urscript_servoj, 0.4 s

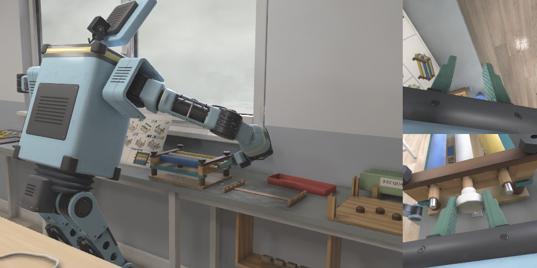R joints 72 59 -74 65 143 -76 72, 485 -345 854, -2 87 -49, 100 2 -1, 38. L joints 115 83 -97 134 -92 88 -73, 334 359 978, 1 1 -100, -83 56 0, 42. Torso joints 458. Base. Camera -989 -1292 1274, 80 58 -16, 59 -81 1
servoj([1.2647, 1.0248, -1.2898, 1.1294, 2.5027, -1.3195, 1.2586]) # right
rq_move(167) # right
servoj([2.0039, 1.4482, -1.6951, 2.3389, -1.6028, 1.5351, -1.2712]) # left
rq_move(159) # left
set_torso([0.458])
set_base([0.000, 0.000, 0.0000])

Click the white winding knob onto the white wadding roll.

servoj([1.2636, 1.0166, -1.2910, 1.1602, 2.4953, -1.2985, 1.2655]) # right
rq_move(254) # right
servoj([2.0025, 1.4539, -1.6962, 2.3357, -1.6034, 1.5322, -1.2801]) # left
set_base([0.000, 0.000, 0.0006])
